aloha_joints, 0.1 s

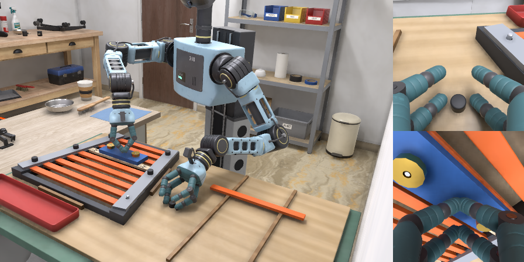R joints 93 -3 -99 72 -86 61 95, 477 168 75, 13 35 -93, -94 34 0, 0, tips 19 -2 129, 19 6 129, -19 4 130, -19 -4 130. L joints -28 26 25 125 -164 43 -70, 468 461 39, 86 27 -43, 30 -95 0, 27, tips 19 22 131, 19 -21 131, -19 -21 131, -19 21 131. Torso joints 658. Base. Camera 903 1178 587, -54 -75 -38, -82 57 4
[-0.484, 0.454, 0.441, 2.189, -2.864, 0.746, -1.219, 0.24, 0.019, 0.022, 0.131, 0.019, -0.021, 0.131, -0.019, -0.021, 0.131, -0.019, 0.021, 0.131, 1.625, -0.061, -1.725, 1.249, -1.504, 1.063, 1.655, 0.00, 0.019, -0.002, 0.129, 0.019, 0.006, 0.129, -0.019, 0.004, 0.130, -0.019, -0.004, 0.130, 0.658, 0.000, 0.000, 0.000]

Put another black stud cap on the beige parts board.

[-0.479, 0.469, 0.451, 2.201, -2.848, 0.773, -1.216, 0.24, 0.019, 0.022, 0.131, 0.019, -0.022, 0.131, -0.019, -0.021, 0.131, -0.019, 0.022, 0.131, 1.607, -0.062, -1.736, 1.243, -1.515, 1.042, 1.654, 0.00, 0.019, 0.033, 0.097, 0.019, -0.041, 0.076, -0.019, -0.041, 0.074, -0.019, 0.041, 0.074, 0.657, 0.000, 0.000, 0.000]
